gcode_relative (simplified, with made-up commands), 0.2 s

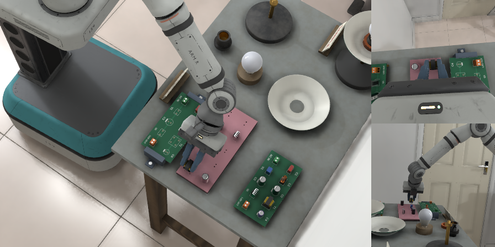R 632 -275 854, -5 -57 -82, -100 8 0, 20. Camera 883 -785 2357, -19 37 -91, 87 50 2

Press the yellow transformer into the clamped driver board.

G91 G1 X-15.3 Y10.4 Z23.3 A0.0 B0.0 C0.0 S0.0
